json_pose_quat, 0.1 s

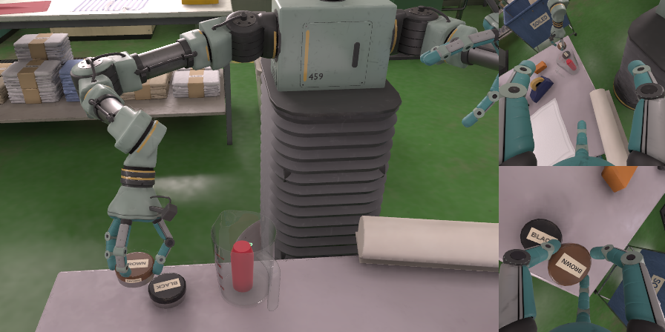R 548 -453 89, 48 -12 -87, 22 -94 25, 60, tips 0 -45 147, 20 12 142, -37 27 147. L 469 90 399, -12 -77 -62, -99 6 11, 142, tips 0 82 147, 71 -41 147, -71 -41 147. Camera 1167 -278 677, -85 5 -53, 7 100 -1
{"right": {"position": [0.548, -0.453, 0.089], "rotation": [0.098, 0.957, 0.140, 0.235], "gripper": 0.060, "thumb": [0.000, -0.045, 0.147], "index": [0.020, 0.012, 0.142], "middle": [-0.037, 0.027, 0.147]}, "left": {"position": [0.469, 0.090, 0.399], "rotation": [0.350, 0.634, -0.639, 0.259], "gripper": 0.142, "thumb": [0.000, 0.082, 0.147], "index": [0.071, -0.041, 0.147], "middle": [-0.071, -0.041, 0.147]}}

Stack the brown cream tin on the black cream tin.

{"right": {"position": [0.550, -0.406, 0.077], "rotation": [0.098, 0.957, 0.140, 0.234], "gripper": 0.052, "thumb": [0.000, -0.038, 0.146], "index": [0.029, 0.017, 0.145], "middle": [-0.033, 0.013, 0.146]}, "left": {"rotation": [0.350, 0.634, -0.639, 0.260]}}
